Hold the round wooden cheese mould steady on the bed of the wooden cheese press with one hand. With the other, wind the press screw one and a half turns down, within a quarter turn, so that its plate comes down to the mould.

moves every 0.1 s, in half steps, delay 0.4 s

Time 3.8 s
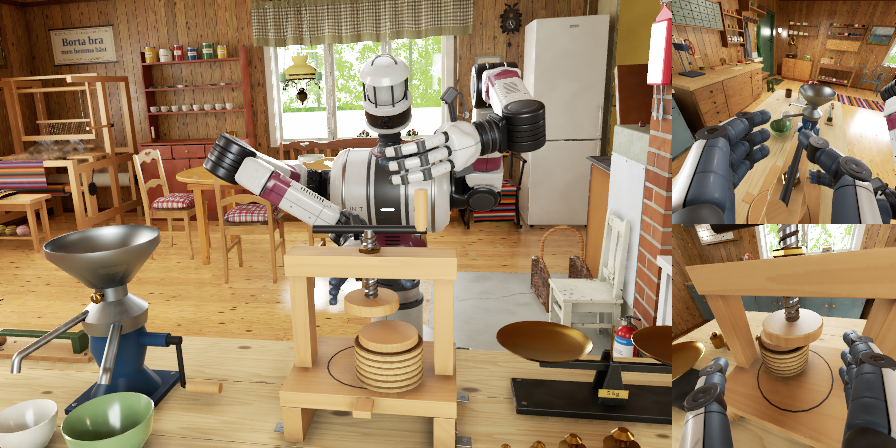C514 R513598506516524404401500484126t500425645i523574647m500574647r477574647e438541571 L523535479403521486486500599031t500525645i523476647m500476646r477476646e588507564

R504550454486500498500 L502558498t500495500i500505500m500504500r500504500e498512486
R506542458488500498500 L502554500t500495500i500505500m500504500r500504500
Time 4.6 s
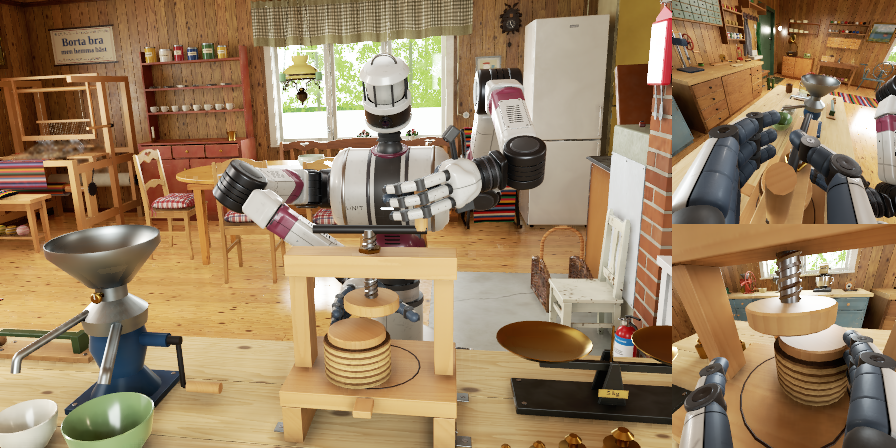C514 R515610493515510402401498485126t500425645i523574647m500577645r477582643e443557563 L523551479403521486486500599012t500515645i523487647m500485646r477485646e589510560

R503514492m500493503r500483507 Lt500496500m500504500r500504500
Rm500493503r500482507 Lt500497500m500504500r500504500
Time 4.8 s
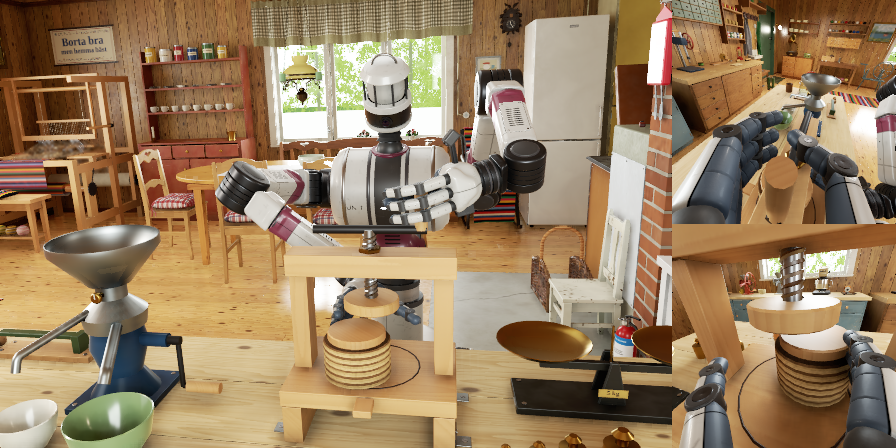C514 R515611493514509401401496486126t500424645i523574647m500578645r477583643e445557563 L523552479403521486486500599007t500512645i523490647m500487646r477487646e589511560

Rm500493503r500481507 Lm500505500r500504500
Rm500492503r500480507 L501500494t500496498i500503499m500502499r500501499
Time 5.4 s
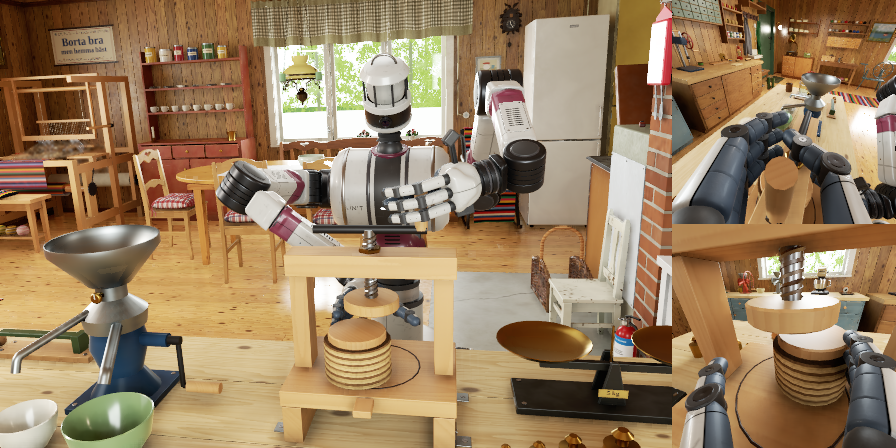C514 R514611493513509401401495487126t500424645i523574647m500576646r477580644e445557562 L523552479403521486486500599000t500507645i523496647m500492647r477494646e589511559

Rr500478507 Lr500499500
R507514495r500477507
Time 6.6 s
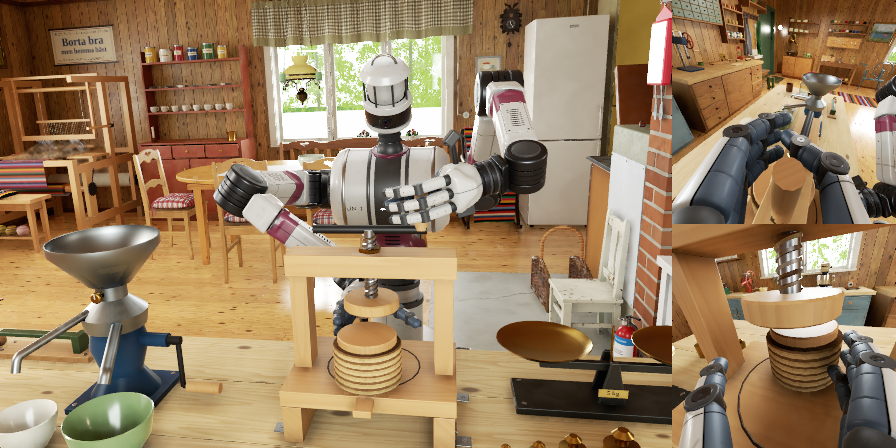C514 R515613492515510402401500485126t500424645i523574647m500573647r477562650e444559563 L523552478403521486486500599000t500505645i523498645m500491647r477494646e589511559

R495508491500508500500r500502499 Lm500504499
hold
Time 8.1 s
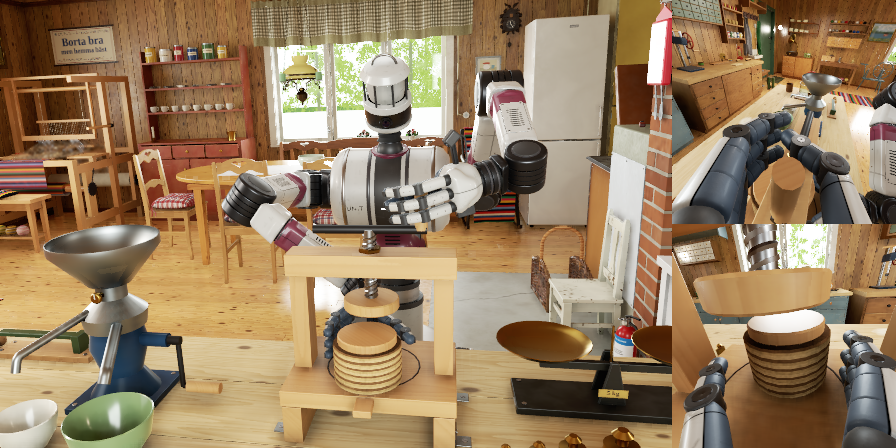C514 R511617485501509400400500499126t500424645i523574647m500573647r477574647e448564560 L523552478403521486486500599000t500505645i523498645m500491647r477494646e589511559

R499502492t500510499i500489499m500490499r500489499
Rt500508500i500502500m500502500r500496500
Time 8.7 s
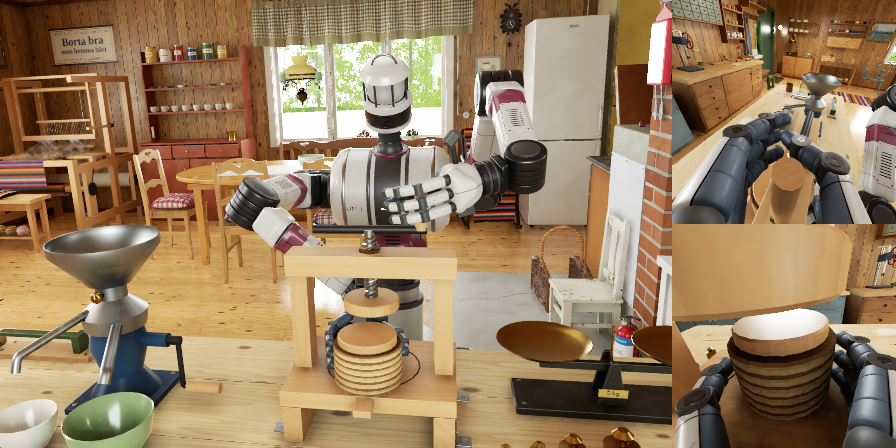C514 R510619479499509400400500501111t500434644i523563646m500563646r477562646e451566559 L523552478403521486486500599000t500505645i523498645m500491647r477494646e589511559

Rt500509502i500494501m500494501r500495501 Lt500498499
Rt500508501
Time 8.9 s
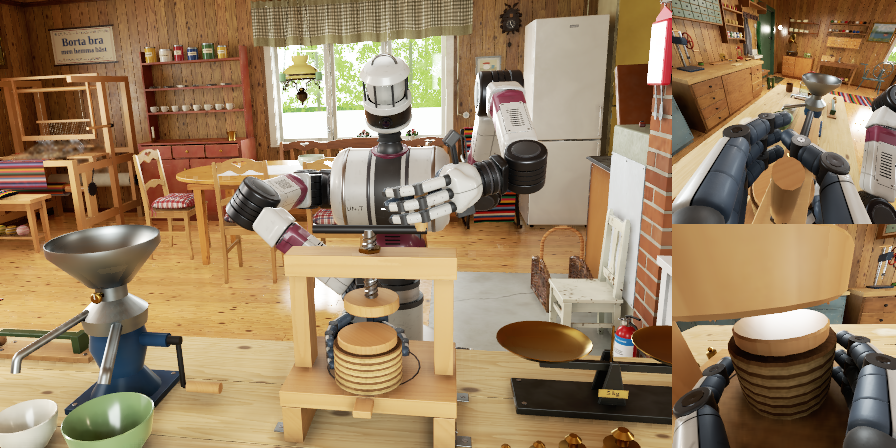C514 R510619479499509400400500501113t500433645i523565647m500564647r477563647e451566559 L523552478403521486486500599000t500505645i523498645m500491647r477494646e589511559

hold
Rm500495500 L497500490
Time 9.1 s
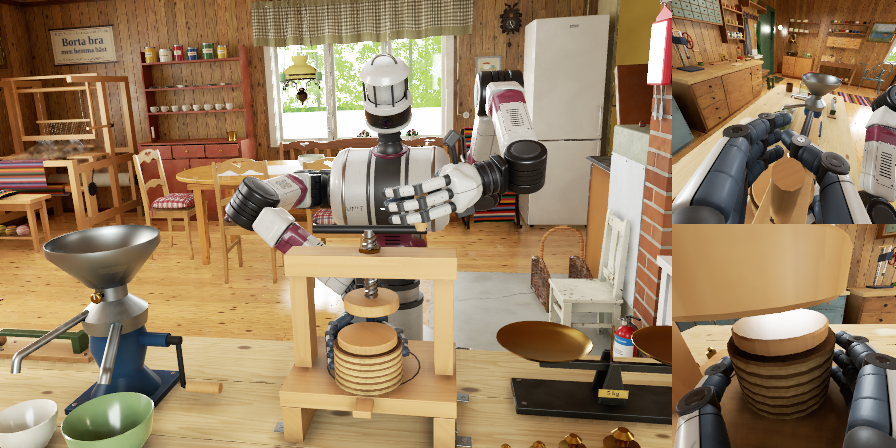C514 R510619479499509400400500501111t500434646i523563647m500563647r477562647e451566559 L523552478403521486486500599000t500505645i523498645m500491647r477494646e589511559

L493498477
L482500459
L467500445
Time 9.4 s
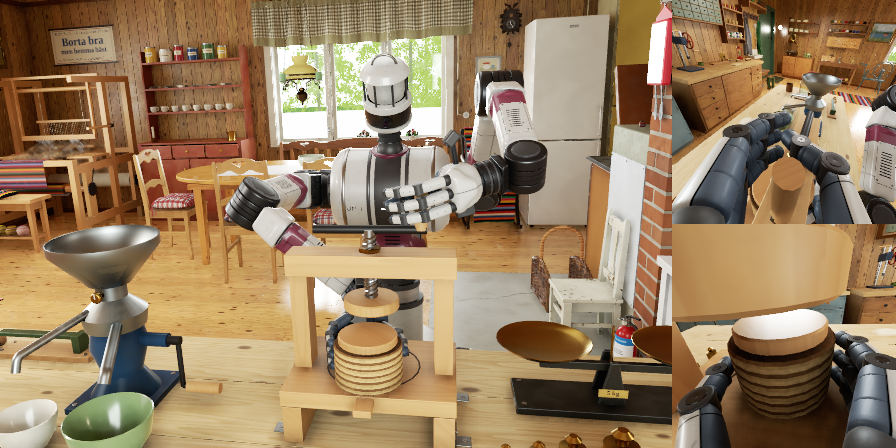C514 R510619479499509400400500501110t500434646i523563647m500562647r477561647e451566559 L523552478403521486486500599000t500505645i523498645m500491647r477494646e589511559

L450502438t500497499
L435502442
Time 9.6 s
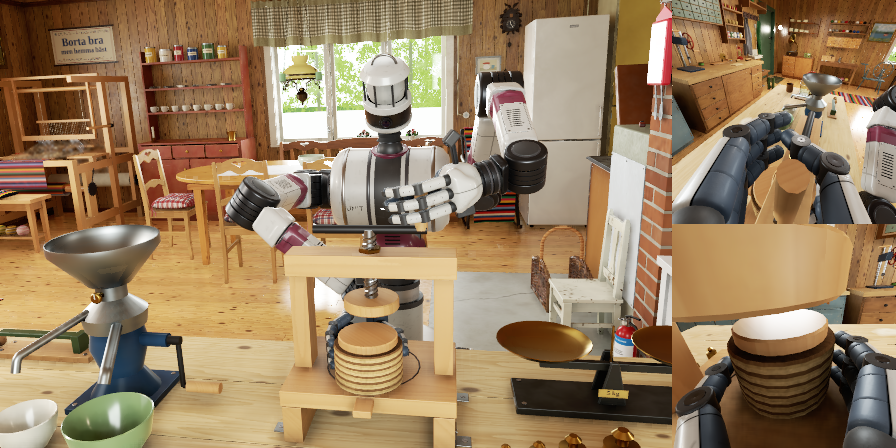C514 R510619479499509400400500501110t500434646i523563647m500562647r477561647e451566559 L523552476403521486486500599000t500505645i523498645m500491647r477494646e589511559

L421500457
L415500472e445556476
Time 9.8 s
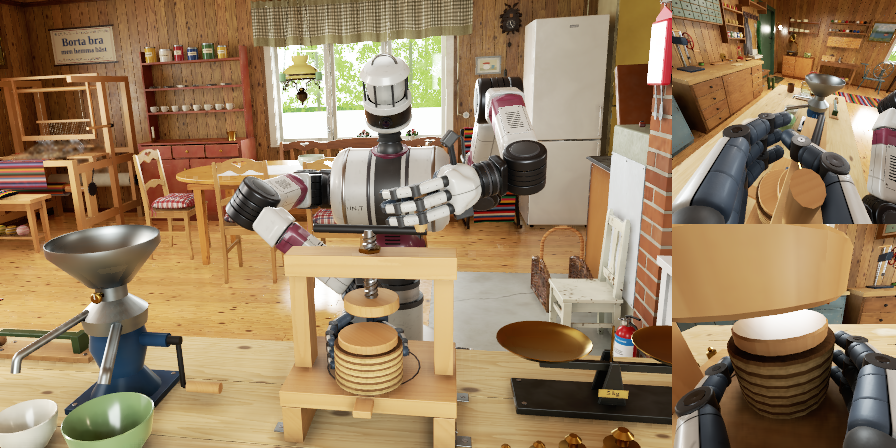C514 R510619479499509400400500501110t500434646i523563647m500562647r477561647e451566559 L521552471403521486486500599000t500506645i523498645m500491647r477494646e588514556

L410500493
L407502513
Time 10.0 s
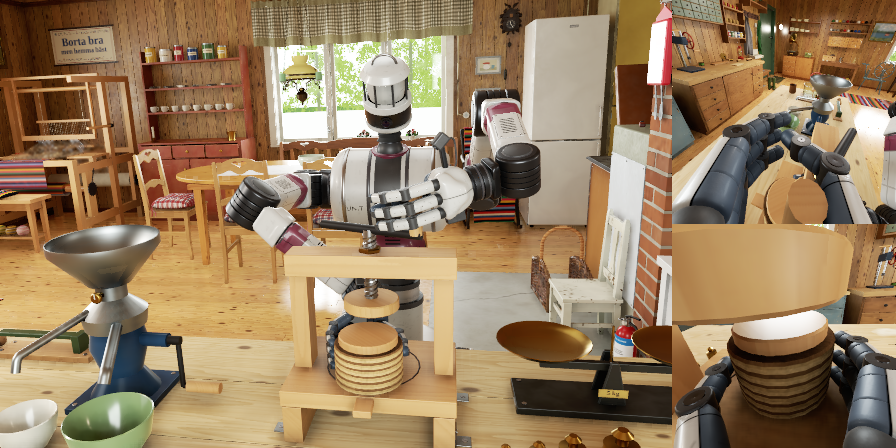C514 R510619479499509400400500501110t500434646i523563647m500562647r477561647e451566559 L515552465403521487486500599000t500505645i523498645m500491647r477494646e585521551

L412498534
L424500550
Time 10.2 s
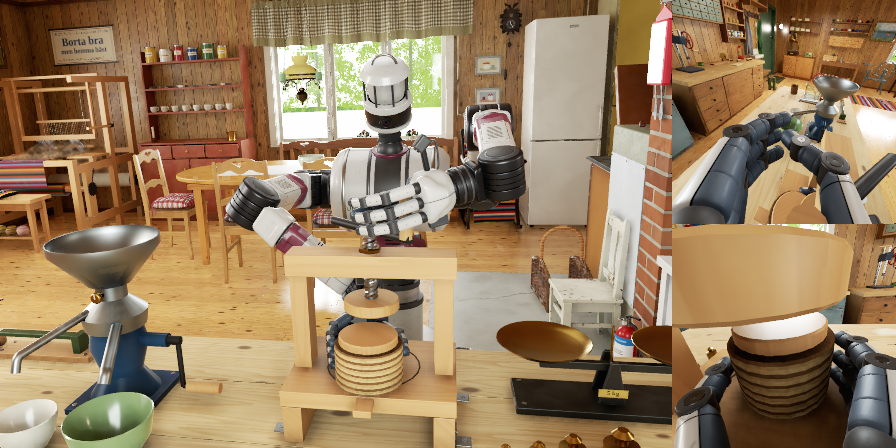C514 R510619479499509400400500501110t500434646i523563647m500562647r477561647e451566559 L507552461403521487486500599000t500505645i523498645m500491647r477494646e580528546

L436498570
Rt500510501i500494500m500495501r500495500 L449494592m500504498
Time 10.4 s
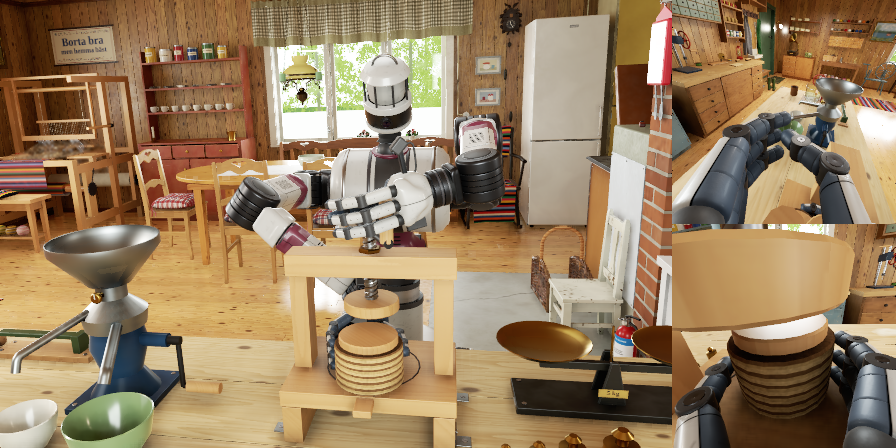C514 R510619479499509400400500501110t500434646i523563647m500562647r477561647e451566559 L497552460403521487487500599000t500505645i523498645m500491647r477494646e574533545

L471492593
Rt500509501i500495500m500495501r500495500 L490504587e515422563
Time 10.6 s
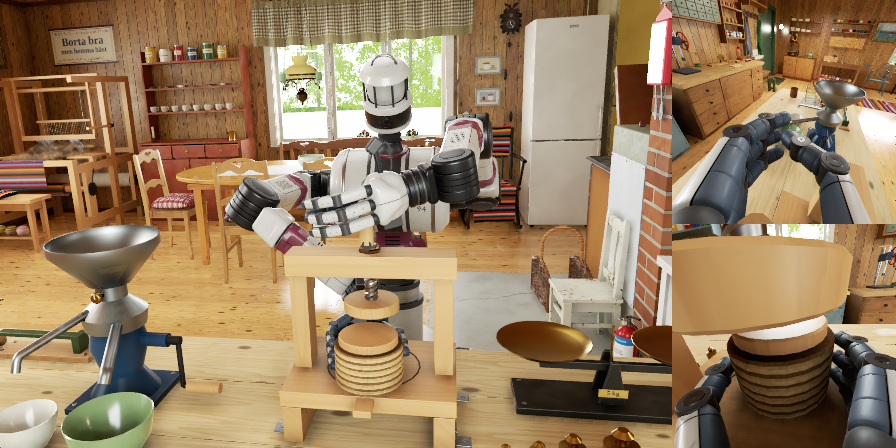C514 R510619479499509400400500501110t500434646i523562647m500561647r477561647e451566559 L489552463403521487487500599000t500505645i523498645m500490648r477494646e570533546

L510502586e530428559
L528498589e532434559
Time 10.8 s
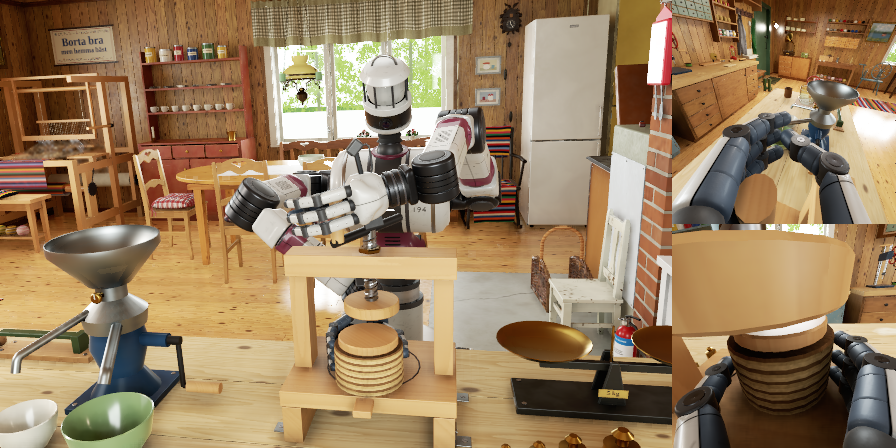C514 R510619479499509400400500501108t500435646i523561647m500561647r477560647e451566559 L482552471403521489488500599000t500505645i523498645m500490648r477494646e566529550

Ri500495501 L548500577r500501500e537444556
L561502567e544452549
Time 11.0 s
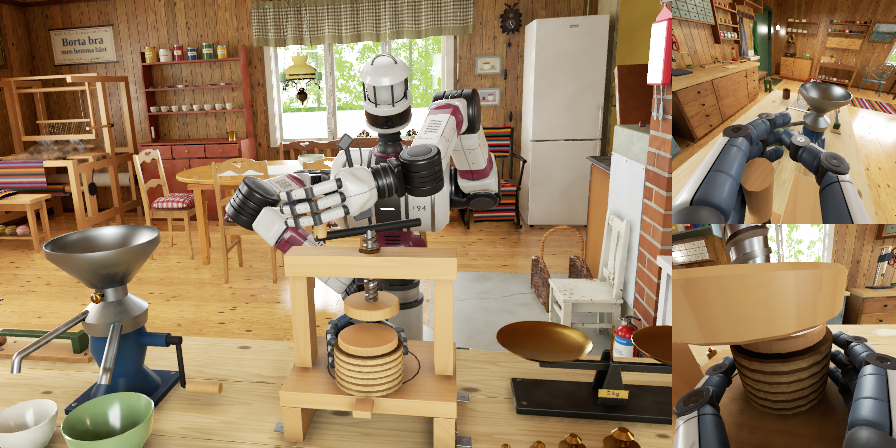C514 R510619479499509400400500501106t500436645i523561646m500560647r477559647e451566559 L479552481403521487486500599000t500505645i523498645m500490647r477494646e566520557

Rt500510501i500494501m500494500r500494500 L576502549e551462538
L584498534e555470528
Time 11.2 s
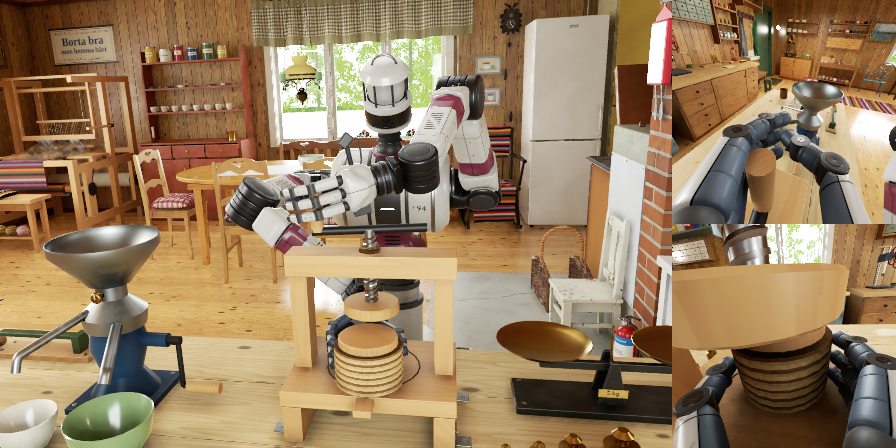C514 R510619479499509400400500501106t500436645i523560646m500560647r477559647e451566559 L481552490403520486486500599000t500505645i523498645m500490647r477493646e569513563

L589502515e552480516
L589502497t500496498i500501500m500505499r500503499e550490503
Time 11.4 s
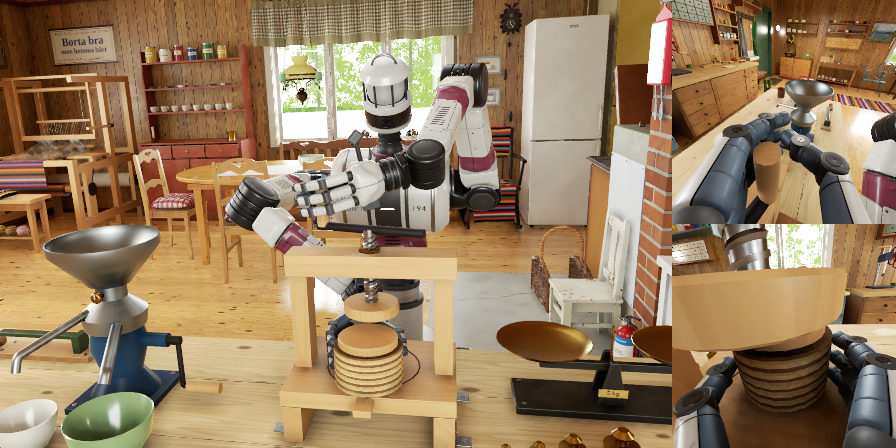C514 R510619479499509400400500501105t500437645i523560646m500560647r477559647e451566559 L486552498403520486485500599000t500505645i523498645m500490647r477493646e572506569

L589502470t500482490i500507497m500510496r500508496e546500488
L589502444t500467479i500513493m500514493r500513494e542512474
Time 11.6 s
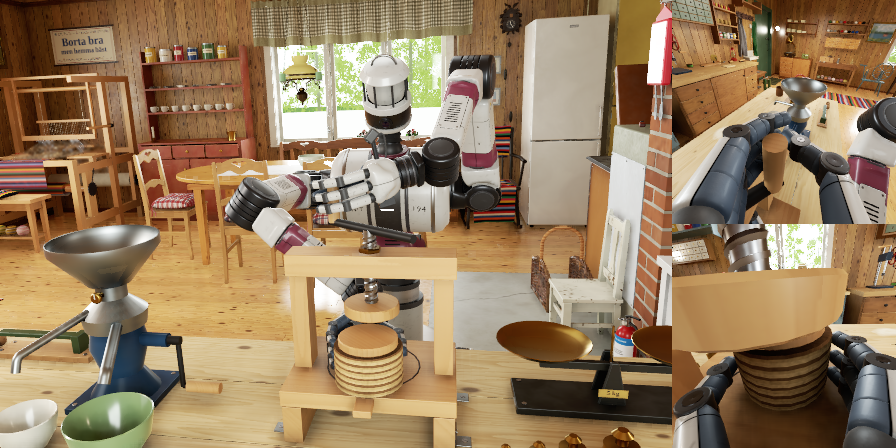C514 R510619479499509400400500501104t500437645i523560647m500559647r477558646e451566559 L494552503403520486485500599000t500505645i523498645m500490647r477493646e578502574

L578502418t500459473i500514492m500514492r500516491e532524458
Rt500510501i500493500m500493501r500494501 L564504392t500458474i500509495r500514493e520536444
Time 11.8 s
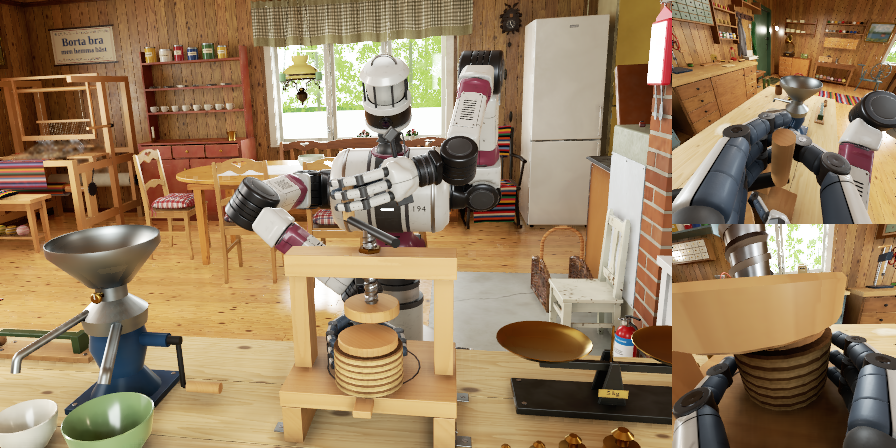C514 R510619479499509400400500501104t500437645i523559647m500559646r477558646e451566559 L503552505403520486486500599000t500509646i523498646m500492646r477492647e583499576

Rt500506501i500494501m500495501r500497501 L535510396t500468478i500503498e503544436
L519496412t500473480i500501500r500501500e497548437
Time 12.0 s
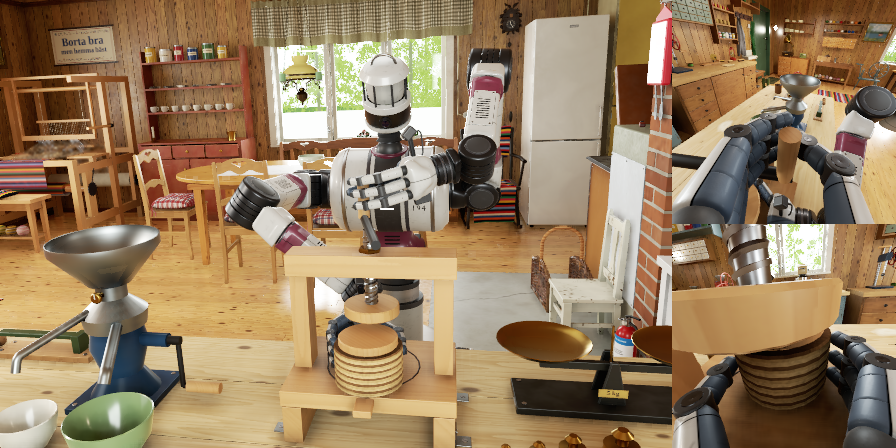C514 R510618480499509400400500501103t500437645i523559647m500558646r477557646e451566559 L511552505403520487487500599000t500516648i523502644m500498644r477495645e588499576

Rt500504500i500496500r500497500 L500496415t500474481e485552437
Rm500498500r500498500 L481506408m500521492e475562436
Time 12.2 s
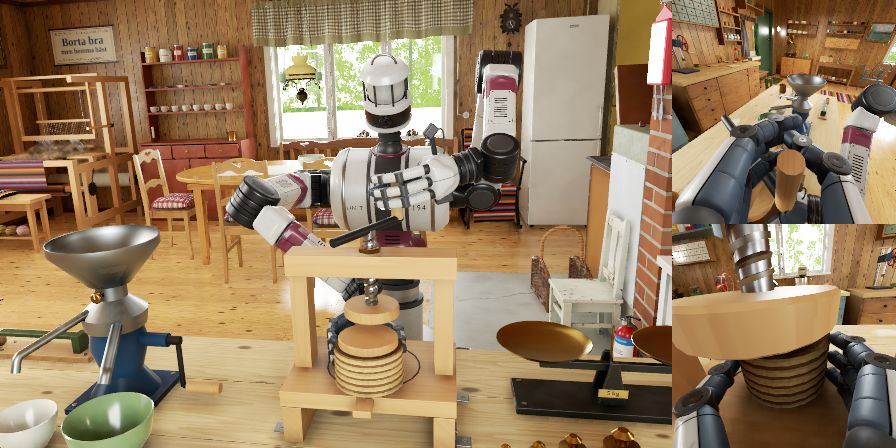C514 R510618480499509400400500501101t500439645i523559647m500558646r477556646e451566559 L520551496403520486485500599000t500504644i523511639m500493645r477505640e593500573

Rt500501500 L460504413e466566441
Rt500501500r500499500 L444500427r500501500e459570444
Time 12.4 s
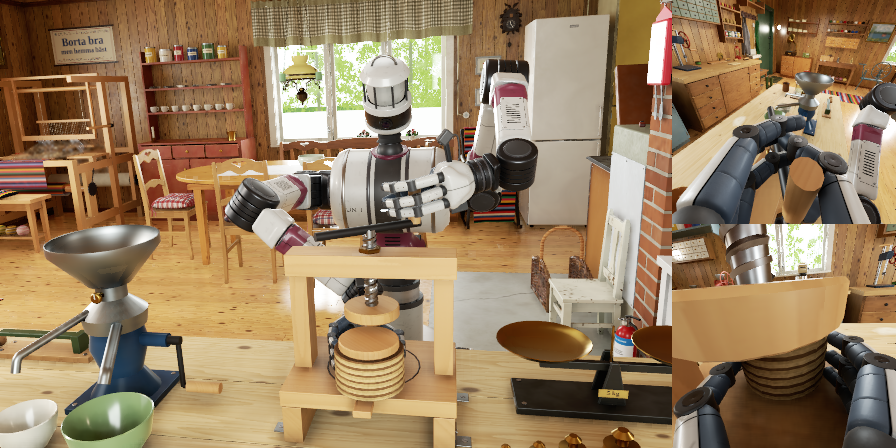C514 R510619479499509400400500501095t500441646i523556647m500555647r477554647e450566559 L523552485403521486486500599000t500501643i523513638m500490645r477509639e593505566

Ri500498500 L431496444t500478483m500522491r500500501e453562459
Rm500499500r500499500 L421500459t500486489i500498502m500520492r500498502
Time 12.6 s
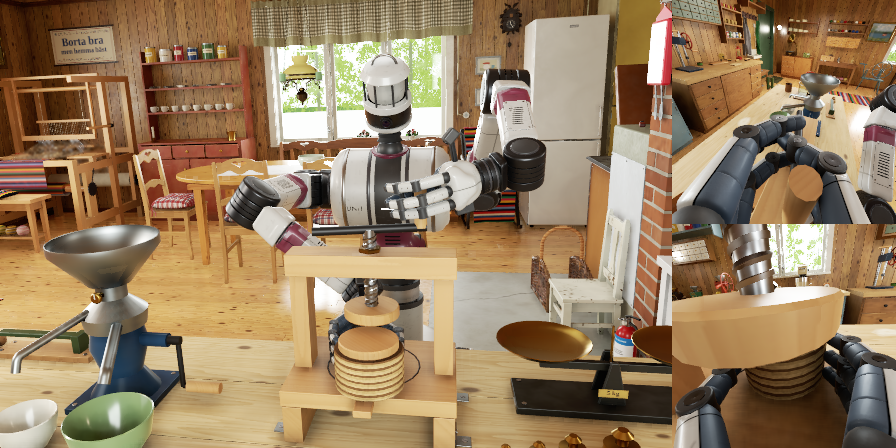C514 R510618479499509400400500501093t500443646i523554647m500554647r477553647e451566559 L523552476403521487486500599000t500500643i523513638m500489646r477509639e592511559

L412502477t500494496i500495504m500517494r500495503
L410502493t500500499i500492505m500514496r500492504
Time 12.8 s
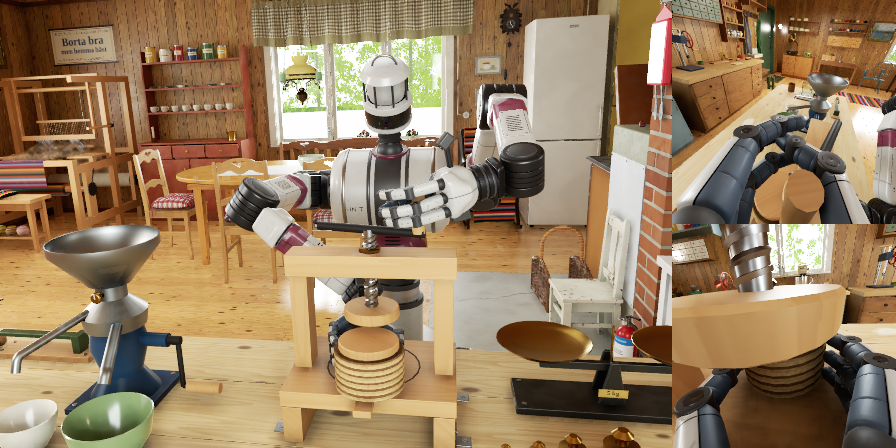C514 R510619479499509400400500501092t500443646i523554647m500553647r477552647e451566559 L518552468403522487487500599000t500498641i523513638m500487647r477508639e588518553

L409500517t500514505i500485506m500507499r500488506
L414496534r500491505
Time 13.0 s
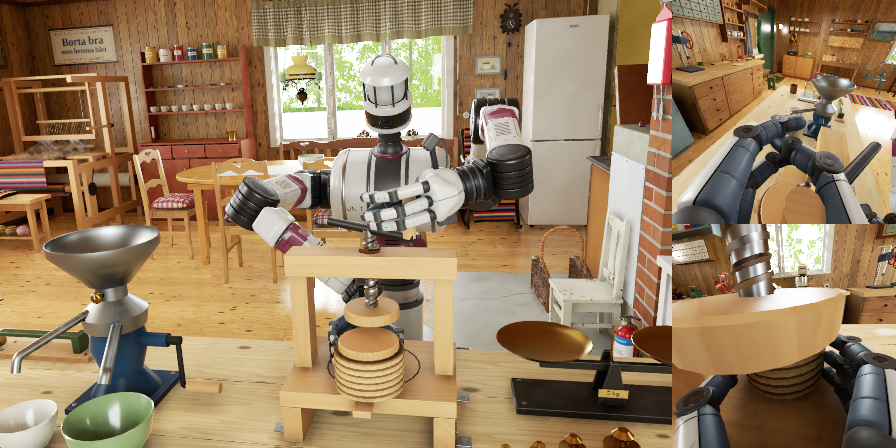C514 R510619479499509400400500501092t500443646i523553647m500553647r477552647e451566559 L510552462403522487487500599000t500493639i523513638m500486648r477508640e584525548

Rt500500499 L426498552t500506502i500493502m500507498r500496502
L435500574t500496498i500503500m500507498r500502499e470440552
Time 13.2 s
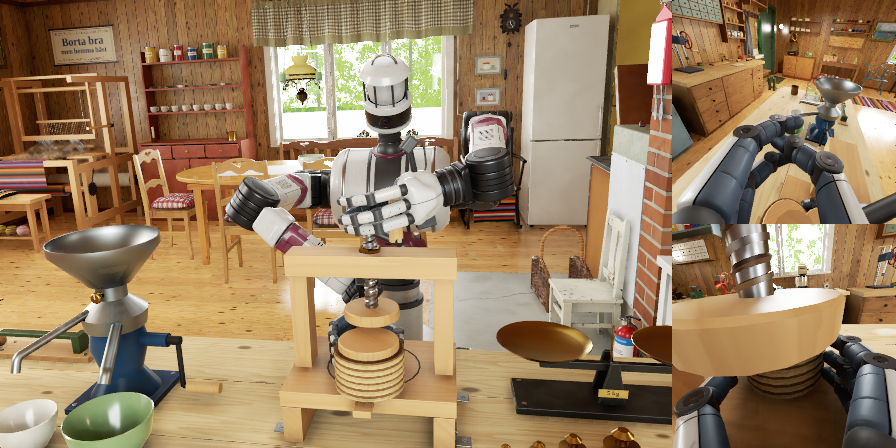C514 R510619479499509400400500501092t500443646i523553647m500553647r477551647e451566559 L501552460403521487487500599000t500495639i523510641m500485649r477506641e578531545

L453492592t500481489i500512496m500513495r500510495e484412572
Rt500499500i500504500m500504500r500505500 L473494589t500474483i500515493m500516492r500514493e494418568
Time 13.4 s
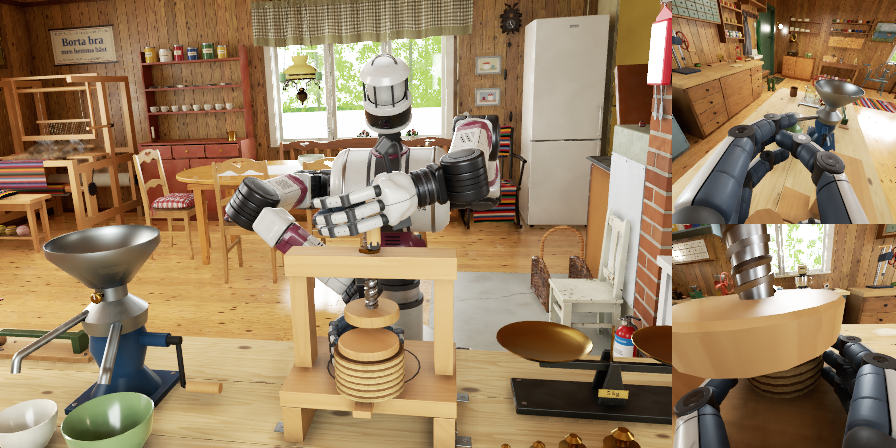C514 R510619479499509400400500501092t500443646i523553647m500552647r477551647e451566559 L492552462403521487486500599000t500502642i523502645m500488649r477498645e573533545

Rt500498500m500505500r500506500 L492508574t500483489i500508496m500513494r500508496e504434557
L503500565t500492495i500500501m500511496r500500501e513444550
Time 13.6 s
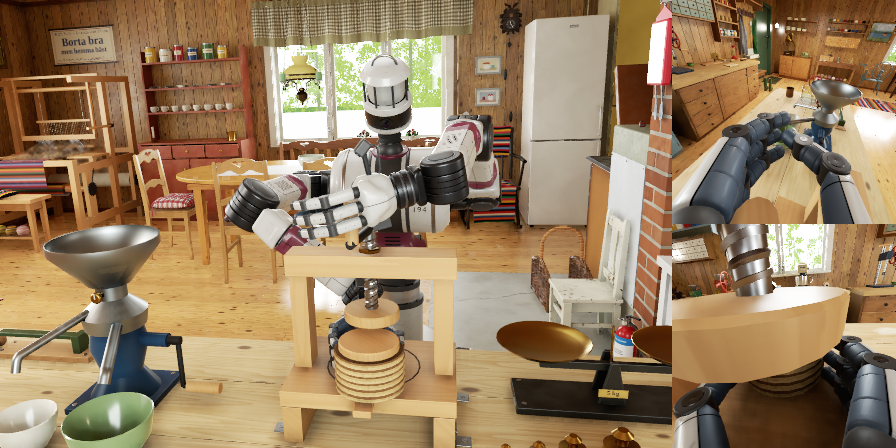C514 R510620478499509400400500501092t500443645i523553646m500553647r477551647e451566559 L484553467403521490489499599000t500506645i523498646m500491648r477495647e570532547

L509494554t500501500i500493504m500509497r500494503e511462536
L511498534t500506502i500492504m500506498r500493503
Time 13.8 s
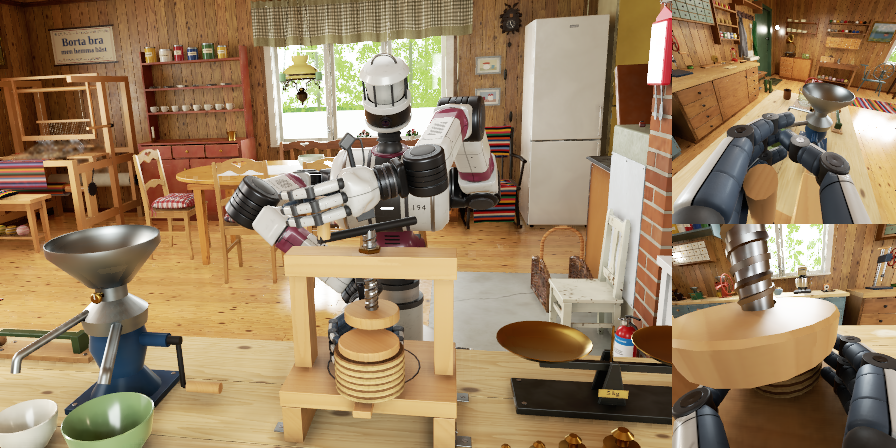C514 R510618480499508400400500501092t500443645i523553647m500552647r477551647e451565559 L480551477403520487487500599000t500502642i523505644m500490648r477500644e567524553

L506504513i500494503r500495502
Lm500505499
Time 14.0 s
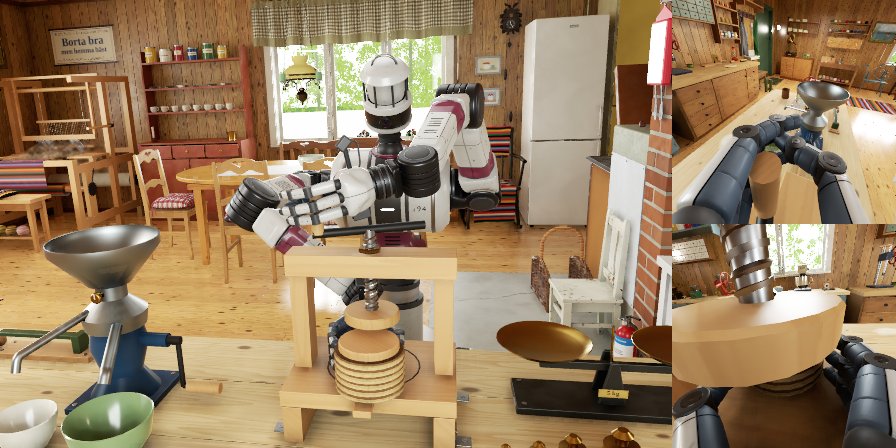C514 R510619479499509400400500501096t500442645i523556647m500556647r477556647e451566559 L479553484403521486486500599000t500498640i523510641m500488649r477505642e568517559

Lm500504499
hold
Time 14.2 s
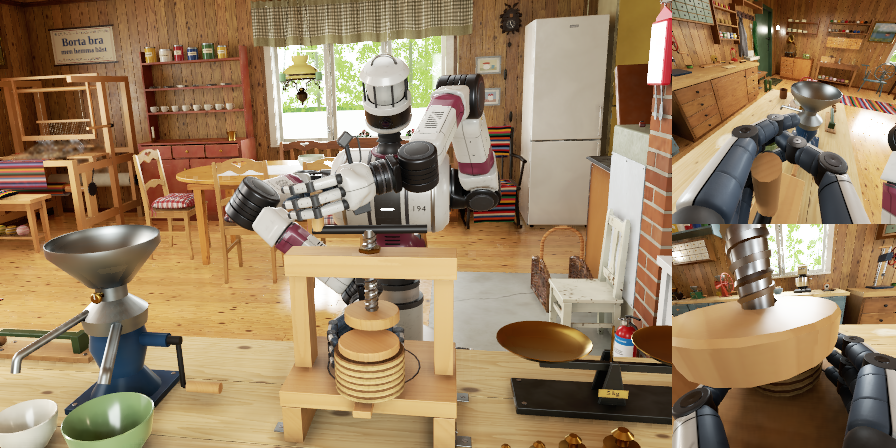C514 R510619479499509400400500501098t500442645i523557647m500557647r477557647e451566559 L480552490403520486486500599000t500500641i523506644m500488649r477501644e569512564

Rt500498500i500502500m500501499r500501499
Rt500490500i500510500m500510499r500510499
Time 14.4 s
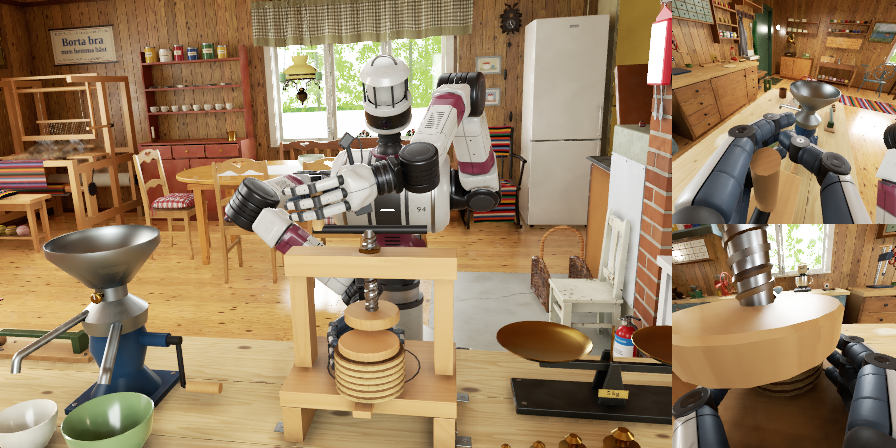C514 R510619479499509400400500501098t500442645i523557647m500557647r477557647e450566559 L480552490403521486486500599000t500503642i523503645m500490648r477497646e570511565

Rt500484500i500516500m500516500r500516500 Lt500499500
hold
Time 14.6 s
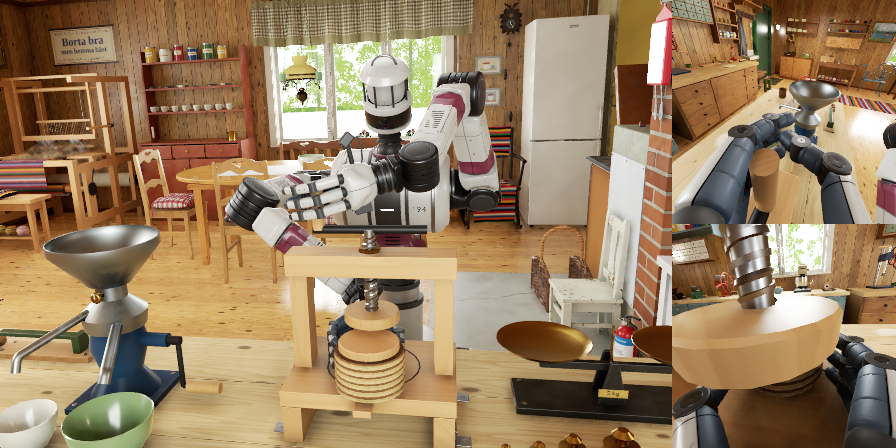C514 R510619479499509400400500501098t500442645i523557647m500557647r477557647e451566559 L480552490403521486486500599000t500504642i523502646m500490648r477496646e570511565

Ri500507500m500507500r500507500
Rt500496500m500502500r500502500
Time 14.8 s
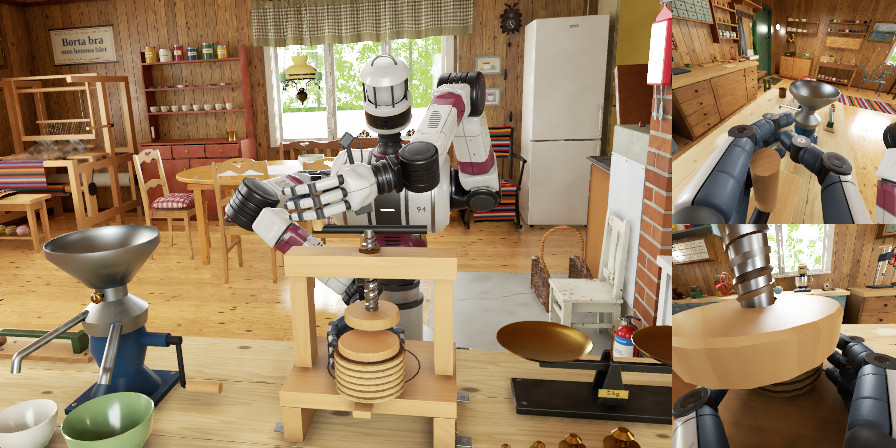C514 R510619479499509400400500501099t500441645i523558647m500558647r477558647e451566559 L480552490403521486486500599000t500504642i523502646m500490648r477496646e570511565

Ri500501500
hold
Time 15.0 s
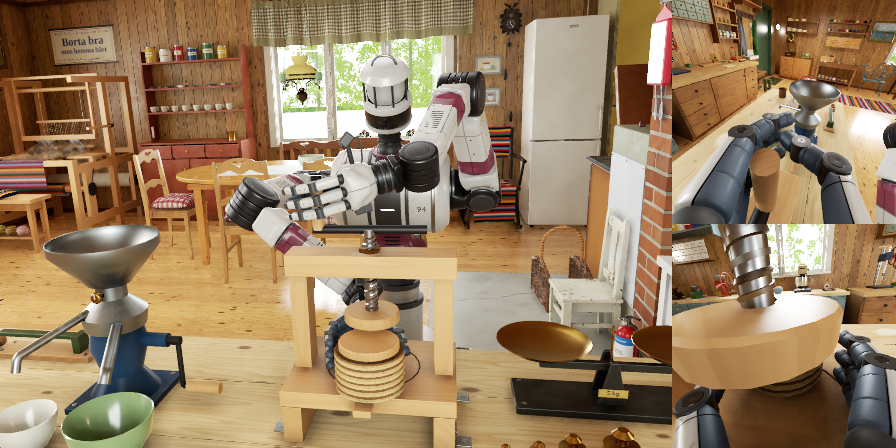C514 R510619479499509400400500501122t500430645i523570647m500570647r477570647e451566559 L480552490403521486486500599000t500504642i523502646m500490648r477496646e570511565

hold
R501500496498498500500
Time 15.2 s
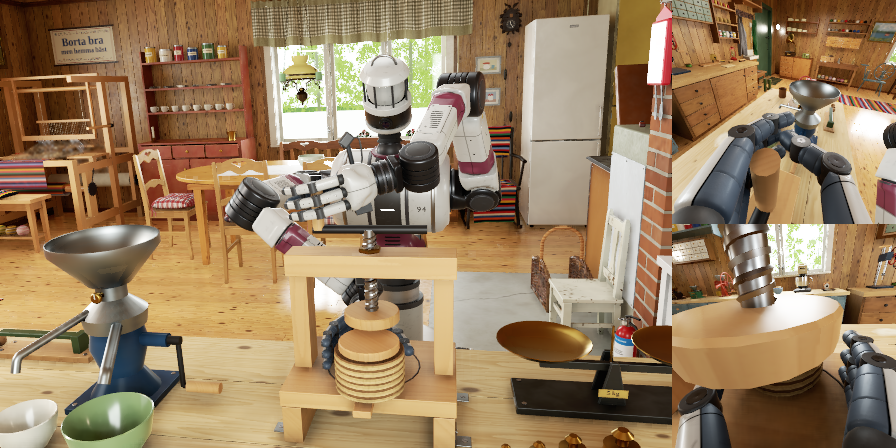C514 R510619479499509400400500501126t500426645i523574647m500574647r477574647e451566559 L480552490403521486486500599000t500504642i523502646m500490648r477496646e570511565

R501500492498496500500
R498498488496490499500
R496496483494486499500
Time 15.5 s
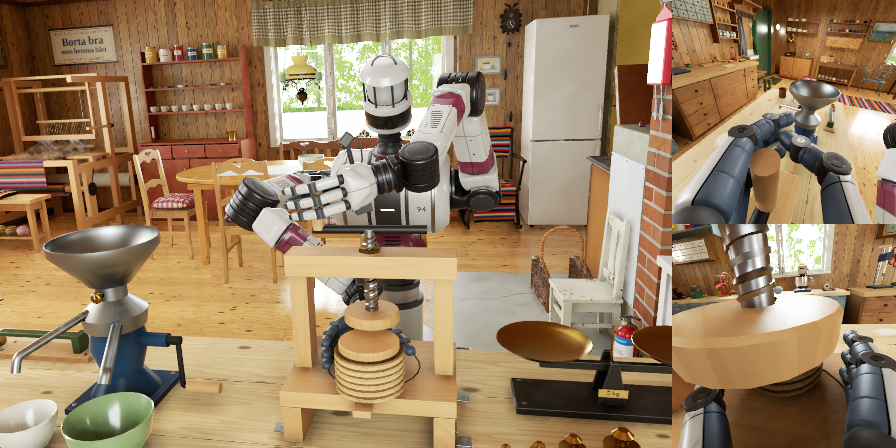C514 R510619479499509400400500501126t500424645i523574647m500574647r477574647e451566559 L480552490403521486486500599000t500504642i523502646m500490648r477496646e570511565

R495496479494486499500
R497498479496486499500
